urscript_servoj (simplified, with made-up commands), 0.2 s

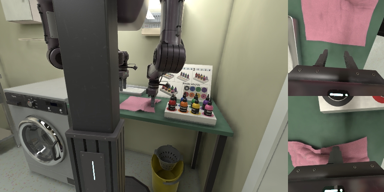R joints -25 1 -10 101 15 -76 95, 304 -183 14, 0 0 -100, -99 16 0, 0. L joints -2 5 -43 99 34 -94 90, 359 28 102, 0 0 -100, -99 17 0, 48. Torso joints 927. Base. Camera -487 -185 343, 94 7 -32, 9 -100 4
right: servoj([-0.4336, 0.0166, -0.1793, 1.7656, 0.2640, -1.3261, 1.6496])
right: rq_move(255)
left: servoj([-0.0299, 0.0894, -0.7573, 1.7198, 0.5967, -1.6464, 1.5678])
left: rq_move(145)
set_torso([0.927])
set_base([0.000, 0.000, 0.0000])

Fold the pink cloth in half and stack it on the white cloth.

right: servoj([-0.4458, 0.0129, -0.1663, 1.7699, 0.2566, -1.3214, 1.6430])
right: rq_move(254)
left: servoj([-0.0295, 0.0899, -0.7584, 1.7206, 0.5970, -1.6471, 1.5686])
set_base([0.000, 0.000, -0.0002])
